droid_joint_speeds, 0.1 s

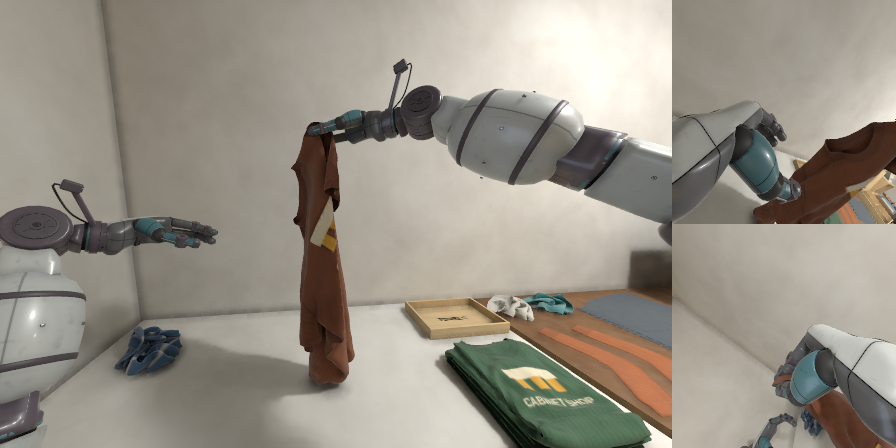R joints 150 42 -86 78 131 -36 62, 853 -45 712, -4 98 -18, 100 4 0, 0, tips 21 46 153, 31 61 155, 5 59 153. L joints 88 19 10 91 71 -90 52, 840 235 453, 0 -97 -26, -100 0 0, 75, tips 21 -10 153, 30 -105 154, 6 -105 154. Torso joints 354. Base. Head -8 8. Camera 251 -13 565, 98 -14 -14, -14 -99 0

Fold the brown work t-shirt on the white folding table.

[-0.05, -0.06, 0.20, -0.18, 0.16, -0.27, -0.20, 1.00, 0.000, 0.000, 0.000, 0.000, 0.000, 0.000, 0.000, 0.000, 0.000, 0.00, 0.00, 0.00, 0.00, 0.00, 0.00, 0.00, 0.37, 0.000, 0.000, 0.000, 0.000, 0.000, 0.000, 0.000, 0.000, 0.000, 0.000, 0.000, 0.000, 0.00, 0.00, 0.00]
